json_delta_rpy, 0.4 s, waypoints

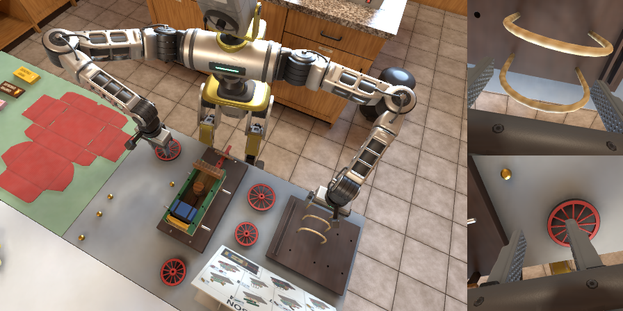R 320 -199 133, 0 0 -100, -24 -97 0, 46. L 382 416 52, 0 0 -100, -24 -97 0, 110. Base. Camera 721 146 953, -47 -9 -88, -22 97 2

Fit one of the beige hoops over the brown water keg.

{"left": {"position": {"x": 0.3, "y": -0.5, "z": -18.0}, "rotation": {"roll": 0.0, "pitch": 0.0, "yaw": 0.1}}, "base": {"forward": 0.0, "left": 0.1, "turn_left": 0.0}}
